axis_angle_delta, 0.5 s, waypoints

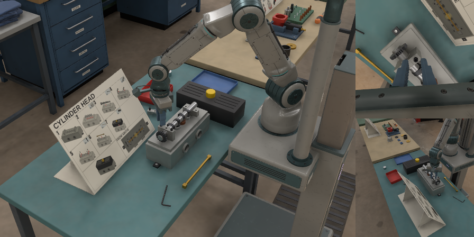R 432 286 172, 0 0 -100, 82 -57 0, 22. Camera -289 1296 1144, 43 -66 -61, -84 -54 0

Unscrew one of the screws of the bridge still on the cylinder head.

position: 0.3 0.0 -2.1; rotation: -0.39 0.90 -0.22 0.1; gripper: 1.4
